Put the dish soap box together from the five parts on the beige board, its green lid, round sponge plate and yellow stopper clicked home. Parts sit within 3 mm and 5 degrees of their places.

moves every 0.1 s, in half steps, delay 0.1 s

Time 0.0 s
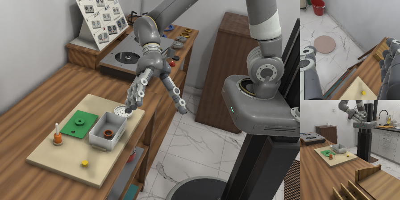C535 R521636437518555418412471461152t500408676i530590678m500590678r470590678e581531500

hold
Ri500503499r500503499
Ri500513494r500513494
Ri500520490r500520490
Ri500528483r500528483
Ri500521485r500521485
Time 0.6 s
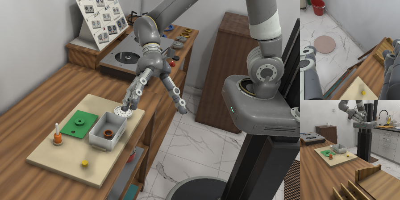C535 R521636437518555418412471461152t500408676i530606671m500590678r470606671e581531500

Ri500511491r500511491
Ri500505496r500505496
hold
Rt500501500i500507494m500499500r500507494
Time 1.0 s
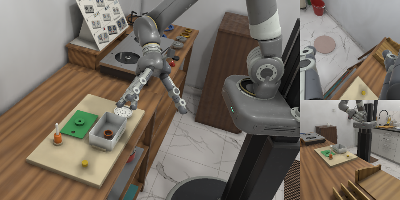C535 R521636437518555418412471462152t500407676i530620661m500590678r470620661e581531500

R491504511500504500500t500509500m500491500
R475508530501508498500t500512500m500488500
R463512546503518495500t500511499m500489499
R459514553502528493500t500509499m500490499
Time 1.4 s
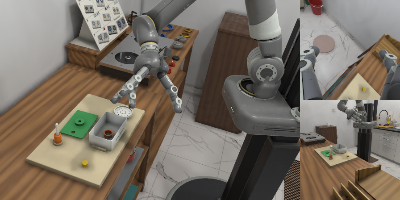C535 R517637441515555418410473465139t500417677i530624657m500579679r470624657e580532501

R459514555504532493500t500507500m500489500
R457516555504534493500t500507500m500488500
R455516554504536493500t500507500m500488500
R455516556505536495500t500507500m500495500
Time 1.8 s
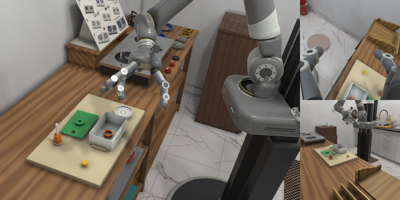C535 R507641453498557418403479488117t500426676i530625657m500566678r470625657e579532504

R457514555507534494500t500508500m500496500
R457514553506534492500t500508500
R456514552504536493500t500500501m500493500
R457514553505536495500t500510501i500497503m500477499r500497503
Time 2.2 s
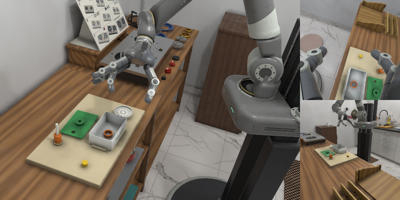C535 R496644466480561423402485514103t500434676i530625657m500561678r470625657e579532505

R457514553507534494500t500503499i500500499m500501500r500500499
R456516552506534492500t500504499i500500499m500507500r500500499
R454516552504536493500i500502498r500502498
R456514552505536495500
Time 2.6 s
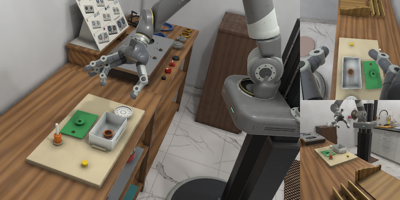C535 R486648478465565433408490539096t500438676i530623657m500557678r470623657e578533506

R459512549505528495500
R464512541503518497500
R474508528504510499500
R491504513
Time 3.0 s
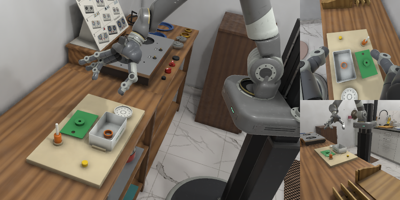C535 R477651488456568442417493555099t500438676i530625657m500560678r470625657e575534507

hold
hold
R498500499t500502500m500499500
R486508495500502500500t500511500m500491500
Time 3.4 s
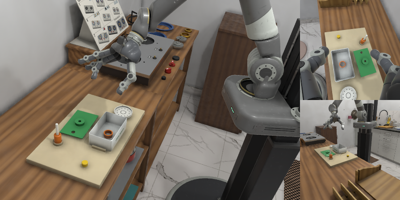C535 R477651488455568442417492555099t500438676i530625657m500560678r470625657e575534507

R474518489499506498500t500513500m500488500
R462528482501514498500t500510500m500488499
R454536477503520495500m500488492
R452538476505526495500t500508492m500488486
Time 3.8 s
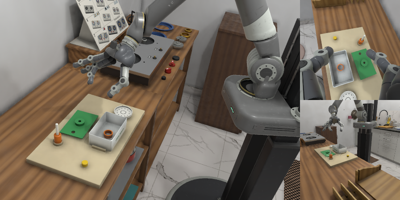C535 R470655486452569446421493561075t500449676i530625657m500548677r470625657e571536506

R449538475505528495500t500511486m500488484
R450538476505528495500t500512483m500489490
R450538476505528495500t500511488m500497496
R450540477507528494500m500497499
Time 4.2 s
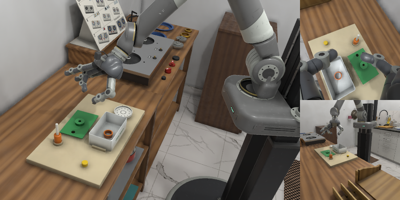C535 R459664481447573458434495575047t500462662i530625657m500532661r470625657e564541501

R450542477507528494500t500505497m500498499
R450540477505526495500t500500504i500499501m500495498r500499501
R450540477505526495500t500500506i500495505m500486495r500495505
R452542478505528496500t500500501i500501500m500500501r500501500
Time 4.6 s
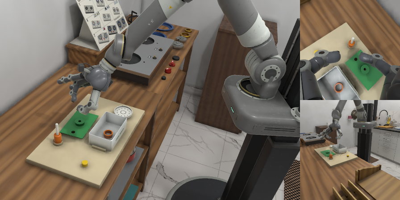C535 R448673476444578471450496586038t500467659i530624657m500528659r470624657e555547494

R454544477505528496500t500501498i500501499m500503502r500501499
R458542483505524496500t500501497
R463538485503518497500i500501499r500501499
R475534490503510497500i500503497r500503497
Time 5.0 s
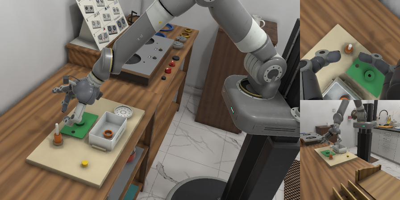C535 R438684471443581485468495594037t500469658i530622659m500528660r470622659e546557481

R484526494502504499500m500501500
R491512498
hold
hold
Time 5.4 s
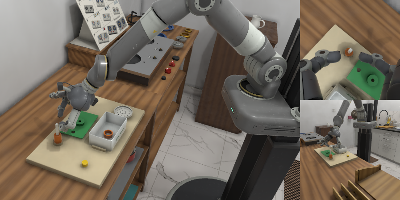C535 R435688471443581487469494595037t500469658i530622659m500529660r470622659e543561479

R499500498
R498504501t500505500i500502498m500495500r500502498
R494516500
R489528499500502500500t500505500m500495500
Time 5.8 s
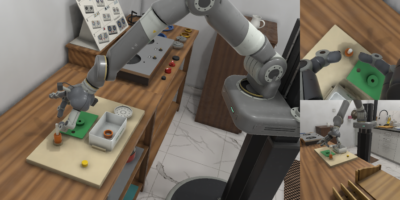C535 R435689471443581487469494595033t500471658i530622660m500527660r470622660e543561480

R485536498t500503500i500503497m500495500r500503497
R485536498t500502500m500495500
R487528497t500503500m500495500
R490522501t500503500m500495500
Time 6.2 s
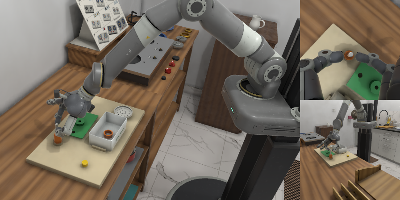C535 R432696470443581487470494595024t500474658i530621660m500521660r470621660e539567481

R493510498t500504500m500495500
Rt500504500m500495500
R500498500t500504500m500495500
Rt500504500m500495500
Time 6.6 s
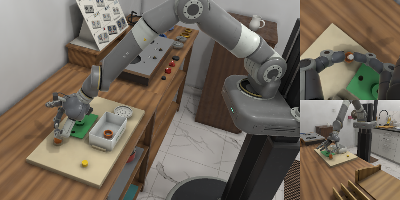C535 R431699470443581487470494595014t500478658i530621660m500515660r470621661e537569483

Rt500505500m500495500
Rt500505500m500495500
Rt500500499m500499499
R500498500t500502497i500502498m500494496r500502498
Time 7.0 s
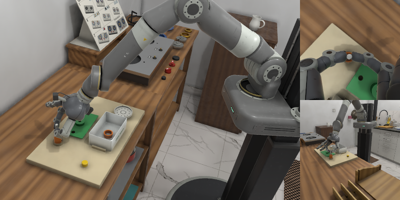C535 R431698470443581487470494595006t500482659i530621660m500512661r470621661e537569483

R500490500t500506495i500498501m500488492r500498501
R500480500t500508495i500495504m500486491r500495504
R500468500i500494505m500487493r500494505
R502462499t500508496i500495504m500487493r500495504
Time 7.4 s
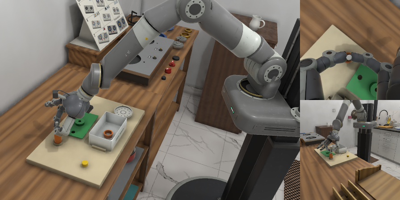C535 R431695470443581487470494595004t500482657i530614666m500510659r470614666e538568481

R502474499i500496503r500496502
R501490502r500496502
Ri500498501
R498500501
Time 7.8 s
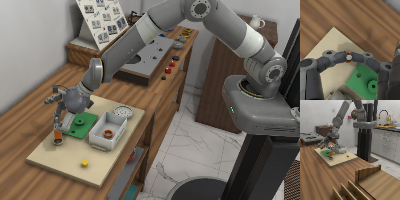C535 R431691470443581487470494595004t500482657i530609669m500510659r470605672e541565477

R502498499
R516482504500496500500i500496502r500505497
R532464510500492500500i500495503
R555452520500486500500i500494503
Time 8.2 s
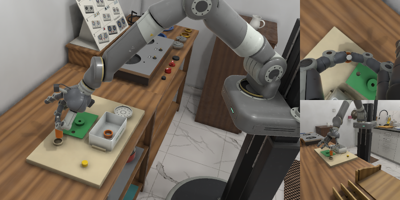C535 R433688471443581486468494595004t500482657i530606671m500510659r470604673e542563478

R577454524500480500500i500495503
R587460530500478500500
R592468531499476498500i500496502
R595482530499474496500i500498501
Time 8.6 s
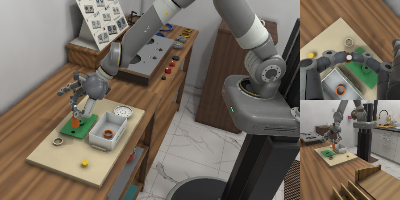C535 R452678477445581477453493588004t500482657i530600674m500510659r470607671e555547494

R597494529499474498500
R593514530499476498500i500499500
R585534528499476498500
R563556518499478498500
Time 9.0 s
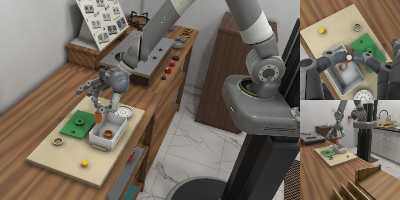C535 R470678483450581469440492579004t500482657i530598675m500510659r470607671e562542500

R539566512499482496500i500497501
R519558507
R507544504499496498500
R504524499500498500500
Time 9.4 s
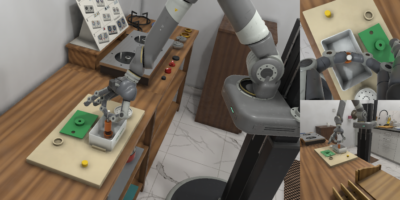C535 R478692485455581464431494572004t500482657i530595676m500510659r470607671e555548506

hold
hold
hold
R500502500
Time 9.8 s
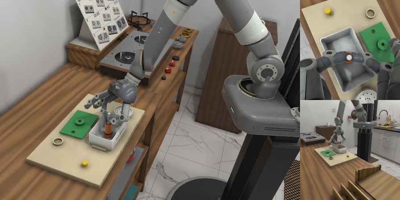C535 R478693485455581464431494572004t500482657i530595676m500510659r470607671e554548506

R501506502
R501508502
R501508502
R502510499
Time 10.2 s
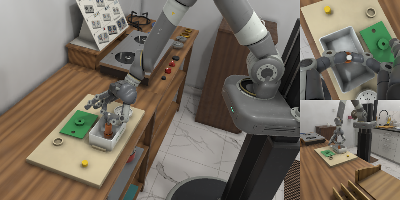C535 R478694485455581464431494572004t500482657i530595676m500510659r470607671e553549506

R502510499
R500510500
R498510501
R500510500
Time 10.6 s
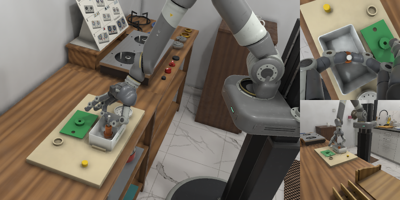C535 R478697485455581464431494572004t500482657i530595676m500510659r470607671e551551507

R500508500
R500506500
R500504500
hold
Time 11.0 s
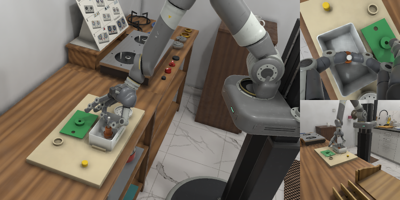C535 R478698485455581464431494572004t500482657i530595676m500510659r470607671e551552507

hold
Rt500504498m500493496
Rt500500501m500499500
Rt500498500m500501500
Rt500497500m500502500
Rt500496499m500503499
hold
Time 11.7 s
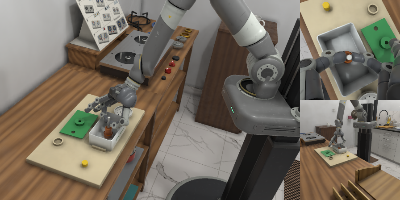C535 R478698485455582464431494572009t500480657i530595676m500512660r470607671e551552507

Rt500498500i500502499m500503500r500501499
Rt500501501i500515492m500504501r500508494
R505486503t500495501i500520489m500511501r500511492
R513462509t500487501i500520488m500518501r500511492
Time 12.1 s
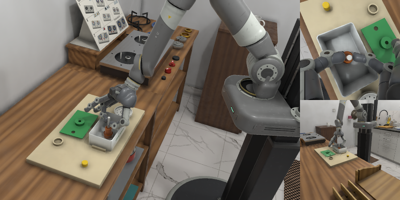C535 R478698485455581464431494572015t500478657i530603672m500516660r470608670e550552507

R511448516501504496500t500485501i500515489m500517501r500507495
R500448521505510488500t500489501i500509492m500511500r500509492e537464475
R486456523508514485500i500506495r500505496e527472449
R470472519508516483500i500504497r500505496e504492432
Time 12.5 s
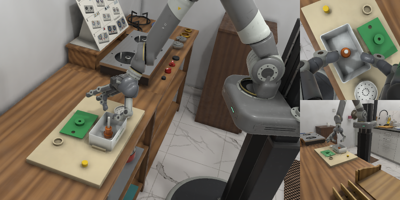C535 R479687489457584468434495575046t500465658i530621660m500534660r470618663e558545505

R457490518509518481500t500499500r500505496
R447506519511520478500r500504496
R441514518512522476500r500503497
R440520517514522475500
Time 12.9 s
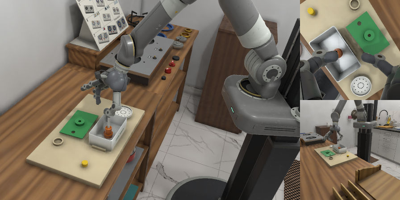C535 R470686494467592479445499584048t500463658i530624657m500535660r470623659e556546491

R440524515516522475500
R442530514514524475500
R444536514514524475500
R449540512513522478500
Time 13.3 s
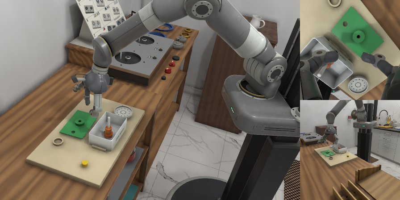C535 R457692497483598493461500592048t500463658i530624657m500535660r470624657e544562474

R457542508513522480500
R467542507510518483500
R478544504507510488500
R489536505503506495500
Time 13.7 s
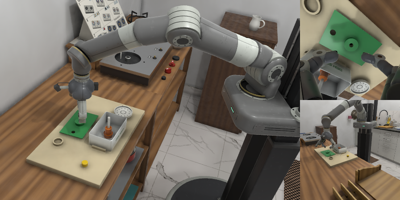C535 R449701499498600502475497597048t500463658i530624657m500535660r470624657e533583468

hold
R500502500501500502500
hold
hold
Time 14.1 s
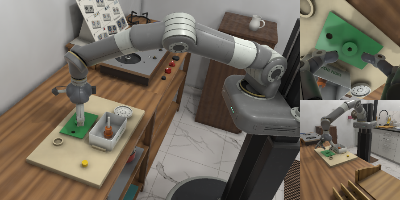C535 R448705499499600503477497597048t500463658i530624657m500535660r470624657e530588468

R501518502
R502536501t500504500m500496500
R502542501m500495500
R500532500t500504500m500495500
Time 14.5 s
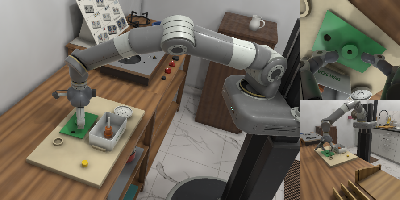C535 R448710500499600503477497597045t500465658i530624657m500533660r470624657e530591469

R501518502t500505500m500495500
Rt500506500m500495500
Rm500500499
Rt500501499m500497498r500499501
Rt500503498i500496503m500491496r500494505
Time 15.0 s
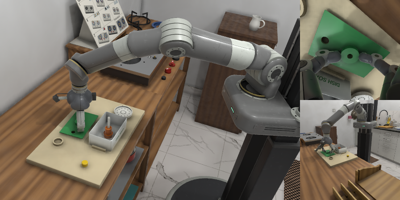C535 R448713500499600503477497597037t500469658i530624657m500529660r470624657e529593469

Rt500506497i500493506m500485494r500493506
Rt500507497i500493506r500492506
R500500500t500507498i500492506m500489496r500492506
R500492500t500506499i500492506m500490497r500492506
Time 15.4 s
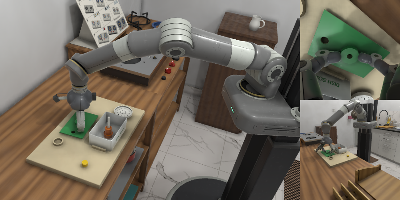C535 R448713500499600503477497597034t500469657i530619662m500527659r470618663e529593469

R500480500t500503500i500492506m500495499r500492505
R499466498t500503499i500492505r500492505
R502460499i500492505m500494498r500492505
R500472500t500504498m500493497r500492505
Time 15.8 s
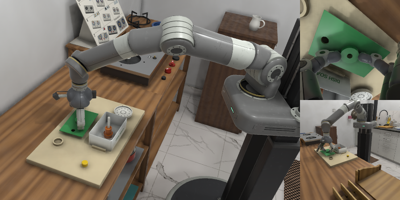C535 R448709500499600503477497597035t500469658i530609669m500527660r470608669e530590469

Rt500505498i500494503m500492497r500492505
Rt500506498m500490496r500494503
Rt500507497i500496502m500489495
R502496499500498500500t500508497i500495502m500487495
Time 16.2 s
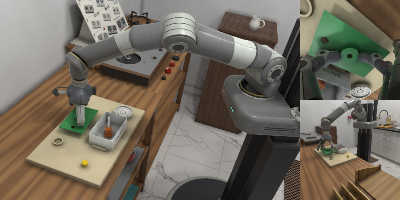C535 R448706500499600503477496597035t500469658i530601674m500527660r470599675e530588469

R502480499500488500500r500498501
R500462500500478500500t500509497i500496502m500486495r500497501
R501458502500470500500i500497501
R502466499499466498500e508478506
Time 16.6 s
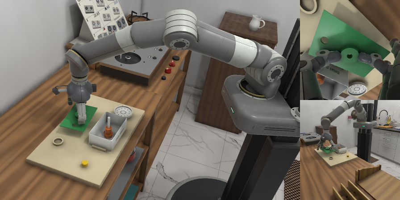C535 R448702500498600503468496595034t500469658i530596676m500527660r470596676e531585469

R502472499499464498500
R502474499500462500500
R502472501500464500500
R502472499500464500500
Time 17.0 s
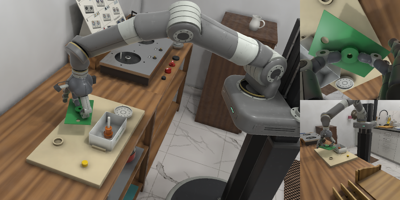C535 R449695499498600503443497582034t500470658i530594676m500527660r470594676e533579471

R503474497500464500500
R505474496499464498500
R504472499499464498500
R504474499500464500500
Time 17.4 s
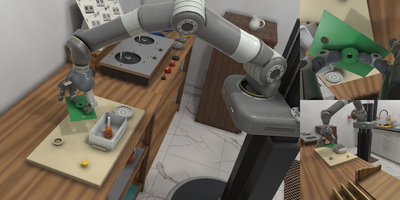C535 R450689499497600502422497563034t500470658i530594676m500527660r470594676e536574474

R504474499500464500500
R507474496499464498500
R508474498500464500500
R508476498500464500500
